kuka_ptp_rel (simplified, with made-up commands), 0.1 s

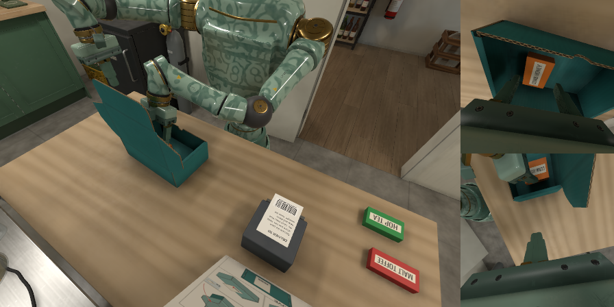R joints 108 52 -82 102 144 -121 8, 492 -247 202, 1 12 -99, 100 -9 -1, 0. L joints 76 -3 -68 84 88 -127 -65, 523 -75 68, 34 -3 -94, 6 100 -1, 69. Torso joints 282. Base. Camera 829 379 550, -58 -33 -74, -52 86 2

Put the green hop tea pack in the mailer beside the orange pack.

R: GRIP(0.5)
L: PTP_REL {A1 2.81, A2 0.85, A3 -0.54, A4 1.52, A5 5.30, A6 -3.16, A7 5.97}
